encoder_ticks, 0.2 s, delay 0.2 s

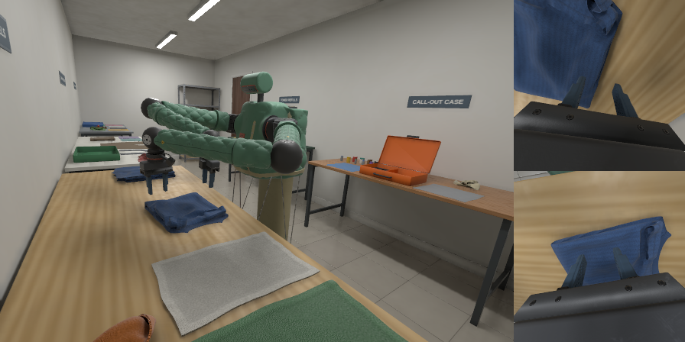R joints 99 7 -102 113 95 -82 105, 530 187 928, 0 -11 -99, 0 99 -11, 50. L joints 83 46 -83 105 87 -92 -26, 765 199 939, -3 -3 -100, 100 9 -3, 50. Torso joints 628. Base. Camera 1086 1147 1264, -65 -72 -24, -75 66 6
3180,2127,883,3336,3133,1110,3238,50,2988,2575,1106,3246,3041,998,1747,50,628,0,0,2048

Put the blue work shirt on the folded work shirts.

3175,2166,885,3370,3117,1120,3235,50,2992,2545,1098,3249,3018,992,1592,50,629,0,0,2048
